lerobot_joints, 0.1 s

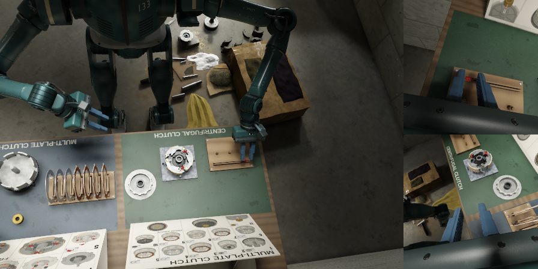R joints 52 45 -40 118 -89 81 -22, 419 -94 1025, 10 66 -75, 99 -14 1, 29. L joints 81 76 -103 105 -132 37 52, 529 397 879, 66 -1 -75, 0 -100 1, 22. Torso joints 390. Base. Camera 870 35 2036, -35 17 -92, 13 98 13
{"right_j1.pos": 52.0, "right_j2.pos": 45.5, "right_j3.pos": -39.6, "right_j4.pos": 117.9, "right_j5.pos": -88.9, "right_j6.pos": 80.8, "right_j7.pos": -22.1, "right_grip.pos": 26, "left_j1.pos": 80.5, "left_j2.pos": 76.1, "left_j3.pos": -103.0, "left_j4.pos": 105.1, "left_j5.pos": -131.8, "left_j6.pos": 37.0, "left_j7.pos": 52.2, "left_grip.pos": 20, "t1.pos": 389.6, "forward.pos": 0.0, "left.pos": 0.0, "turn_left.pos": 0.0}

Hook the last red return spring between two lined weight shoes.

{"right_j1.pos": 52.0, "right_j2.pos": 45.4, "right_j3.pos": -39.6, "right_j4.pos": 117.9, "right_j5.pos": -88.9, "right_j6.pos": 80.8, "right_j7.pos": -22.1, "right_grip.pos": 26, "left_j1.pos": 80.3, "left_j2.pos": 75.8, "left_j3.pos": -103.0, "left_j4.pos": 104.6, "left_j5.pos": -131.9, "left_j6.pos": 36.7, "left_j7.pos": 52.3, "left_grip.pos": 20, "t1.pos": 389.6, "forward.pos": 0.0, "left.pos": -0.1, "turn_left.pos": 0.0}
